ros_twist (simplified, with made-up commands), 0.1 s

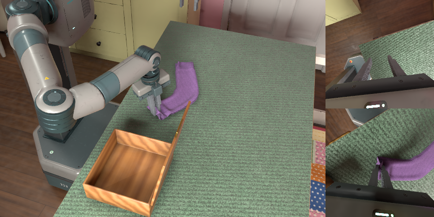R 529 -204 15, 7 9 -99, 57 82 11, 10. L 473 362 143, 0 0 -100, 99 -12 0, 60. Base. Camera 867 -1029 945, -24 65 -72, 94 35 0

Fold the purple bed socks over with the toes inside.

right_twist: {linear: {x: 0.013, y: 0.043, z: 0.034}, angular: {x: 0.00, y: 0.05, z: 0.00}}
right_gripper: {position: 0.005}
left_twist: {linear: {x: 0.000, y: 0.000, z: 0.000}, angular: {x: 0.00, y: 0.00, z: 0.00}}
left_gripper: {position: 0.060}
cmd_vel: {linear: {x: 0.000, y: 0.000}, angular: {z: 0.00}}
